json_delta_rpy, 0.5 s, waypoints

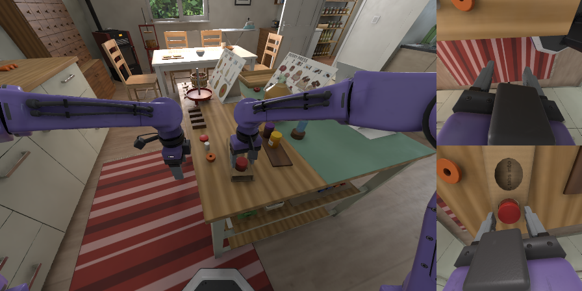R 489 -92 856, 1 -1 -100, 22 -98 1, 64. L 445 129 879, 0 0 -100, -100 -4 0, 64. Base. Camera 133 -1 1280, 72 0 -69, 0 -100 0

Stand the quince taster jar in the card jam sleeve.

{"right": {"position": {"x": 31.0, "y": -35.1, "z": 52.1}, "rotation": {"roll": 0.0, "pitch": 0.1, "yaw": -3.1}}, "left": {"position": {"x": -0.3, "y": -0.1, "z": 0.2}}}
